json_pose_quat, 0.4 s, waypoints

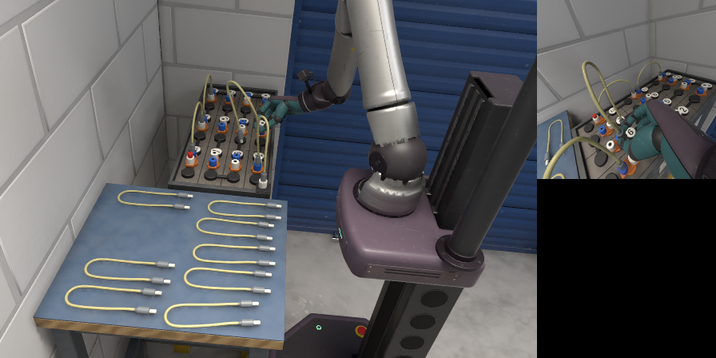R 351 -321 136, 57 45 -68, 60 -80 -3, 1, tips 15 36 124, 20 59 125, 7 45 63, -10 43 56, -22 42 51. Base. Camera 331 764 792, -1 -79 -61, -99 -5 9
{"arm": {"position": [0.351, -0.321, 0.136], "rotation": [0.140, -0.873, -0.284, -0.372], "gripper": 0.001, "thumb": [0.015, 0.036, 0.124], "index": [0.020, 0.059, 0.125], "middle": [0.007, 0.045, 0.063], "ring": [-0.010, 0.043, 0.056], "little": [-0.022, 0.042, 0.051]}, "base": [0.000, 0.000, 0.000]}

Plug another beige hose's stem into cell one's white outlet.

{"arm": {"position": [0.350, -0.319, 0.075], "rotation": [0.125, -0.868, -0.283, -0.387], "gripper": 0.000, "thumb": [0.016, 0.047, 0.121], "index": [0.018, 0.047, 0.121], "ring": [-0.011, 0.043, 0.055], "little": [-0.022, 0.041, 0.051]}}
